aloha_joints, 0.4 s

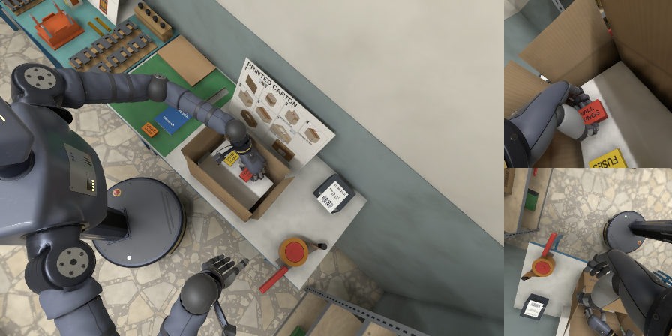R joints 41 77 -18 128 88 -98 -152, 448 -349 1172, 79 21 -57, -55 -15 -82, 42, tips 15 18 124, 21 75 125, 4 75 125, -12 76 122, -28 78 109. L joints 57 12 -62 73 62 -60 -8, 592 -55 953, -5 -5 -100, -53 85 -2, 37, tips 15 -20 124, 21 -71 126, 4 -71 125, -12 -71 122, -28 -67 110. Torso joints 786. Base. Camera 402 -284 1969, 20 23 -95, 95 -29 13
[0.996, 0.217, -1.080, 1.280, 1.085, -1.048, -0.142, 0.38, 0.015, -0.020, 0.124, 0.021, -0.071, 0.126, 0.004, -0.071, 0.125, -0.012, -0.071, 0.122, -0.028, -0.067, 0.110, 0.710, 1.352, -0.315, 2.225, 1.530, -1.717, -2.656, 0.44, 0.015, 0.018, 0.124, 0.021, 0.075, 0.125, 0.004, 0.075, 0.125, -0.012, 0.076, 0.122, -0.028, 0.078, 0.109, 0.786, 0.000, 0.000, 0.000]

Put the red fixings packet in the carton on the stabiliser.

[1.045, 0.223, -1.057, 1.326, 1.101, -1.117, -0.101, 0.52, 0.015, -0.011, 0.124, 0.021, -0.081, 0.125, 0.004, -0.081, 0.125, -0.012, -0.082, 0.122, -0.028, -0.081, 0.110, 0.709, 1.353, -0.315, 2.226, 1.530, -1.716, -2.656, 0.44, 0.015, 0.018, 0.124, 0.021, 0.075, 0.125, 0.004, 0.074, 0.125, -0.012, 0.076, 0.122, -0.028, 0.078, 0.109, 0.787, 0.000, 0.000, 0.000]
